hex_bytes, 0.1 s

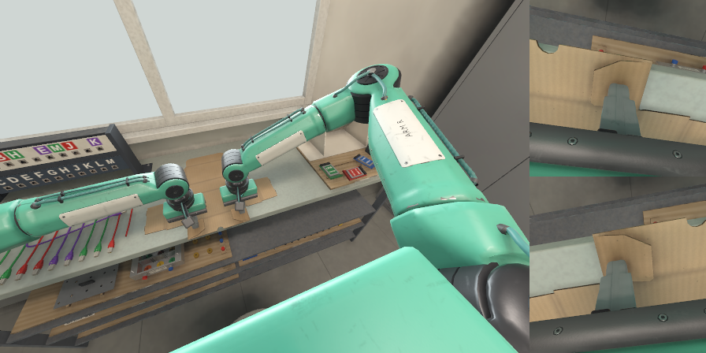R -82 533 362, 0 100 -1, -94 0 -35, 0. L -234 535 305, 0 100 -1, -94 0 -35, 0. Base. Head -20 45. Camera 1355, 0 71 71, 100 0 0

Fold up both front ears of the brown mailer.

7FF7FA763800800800FFF7FA80B760800800800FFF800800800800800
